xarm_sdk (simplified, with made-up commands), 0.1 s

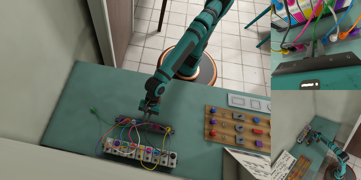R 810 11 83, 57 21 -79, 34 -94 0, 12. Camera 1043 87 1002, -35 -23 -91, -59 81 2
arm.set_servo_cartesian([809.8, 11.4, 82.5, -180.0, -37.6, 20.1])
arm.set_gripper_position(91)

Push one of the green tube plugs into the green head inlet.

arm.set_servo_cartesian([809.7, 12.2, 80.2, -179.9, -37.6, 20.1])
arm.set_gripper_position(0)
